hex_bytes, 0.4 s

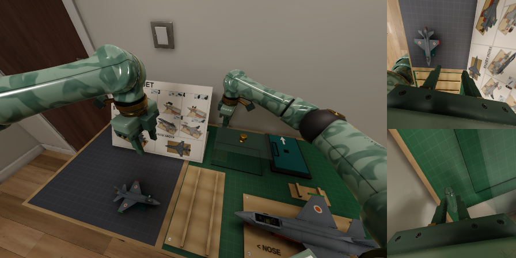R 152 423 488, 1 100 1, -44 1 -90, 23. L -138 306 267, 1 100 0, 40 -1 92, 50. Base. Camera 1287, 0 68 73, 100 0 0

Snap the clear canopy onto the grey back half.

A808C74937FA7DF802D318008008008008008008BA800800800
